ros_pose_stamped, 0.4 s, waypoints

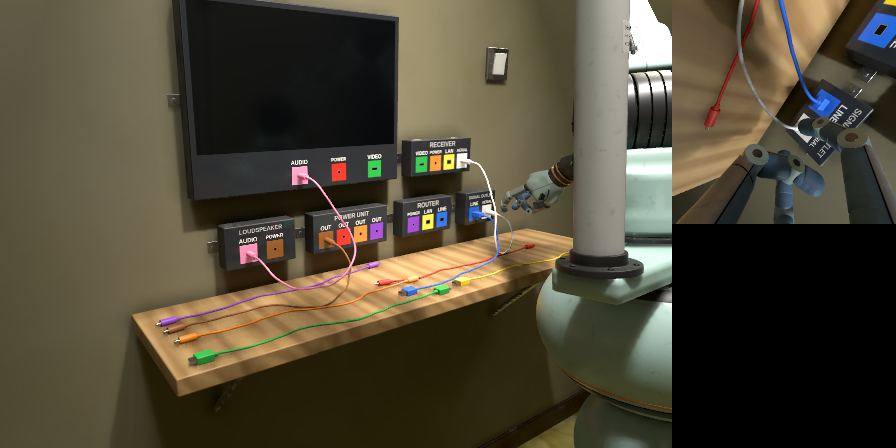R 463 -359 906, 75 5 -66, 66 3 75, 38, tips 0 28 103, 23 13 147, -23 13 147. Base. Camera -368 763 1171, 81 -54 -22, -56 -83 -1
pose: {position: {x: 0.4631, y: -0.3590, z: 0.9058}, orientation: {x: 0.626, y: 0.662, z: 0.302, w: 0.281}}
gripper: {position: 0.0384}
thumb: {thumb_x: 0.0000, thumb_y: 0.0283, thumb_z: 0.1027}
index: {index_x: 0.0231, index_y: 0.0131, index_z: 0.1467}
middle: {middle_x: -0.0232, middle_y: 0.0133, middle_z: 0.1465}
base: {forward: 0.0000, left: 0.0000, turn_left: 0.000}

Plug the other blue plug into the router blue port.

pose: {position: {x: 0.3516, y: -0.3206, z: 0.9130}, orientation: {x: 0.514, y: 0.757, z: 0.336, w: 0.224}}
gripper: {position: 0.0383}
thumb: {thumb_x: 0.0000, thumb_y: 0.0286, thumb_z: 0.1020}
index: {index_x: 0.0230, index_y: 0.0129, index_z: 0.1463}
middle: {middle_x: -0.0231, middle_y: 0.0133, middle_z: 0.1466}
base: {forward: 0.0002, left: 0.0000, turn_left: 0.000}
